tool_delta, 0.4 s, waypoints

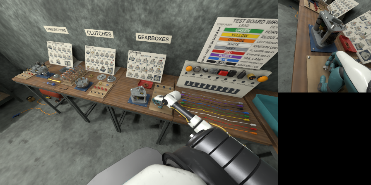R 154 675 486, -6 100 -5, -62 0 78, 19, tips 17 23 106, 17 71 108, 6 43 74, -10 41 66, -21 39 59. Base. Head -29 46. Camera 688, 0 72 69, 100 0 0

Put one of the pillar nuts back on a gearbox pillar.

R498491497500499497501t500500499i500500500m500500500r500500500l500500499 B500500500
